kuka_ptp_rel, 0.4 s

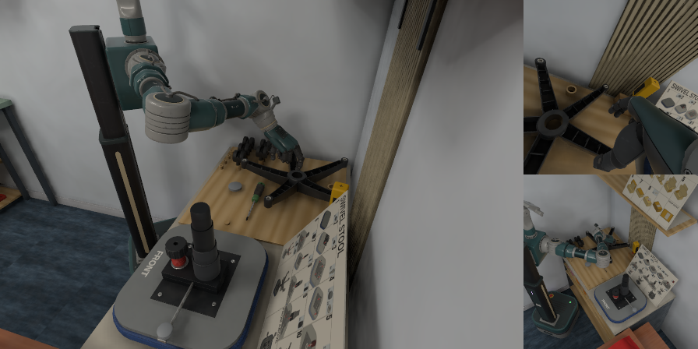R joints 72 91 -84 123 47 -74 97, 443 -416 909, 8 9 -99, 59 -80 -2, 82, tips 15 -2 124, 24 95 126, 6 95 126, -10 40 66, -21 39 59. Torso joints 665. Base. Camera 32 -1149 1429, 33 75 -57, 92 -39 2

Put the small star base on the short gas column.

PTP_REL {A1 -1.11, A2 -15.45, A3 -6.58, A4 -9.54, A5 -5.72, A6 -5.51, A7 6.54}
GRIP(81.8)
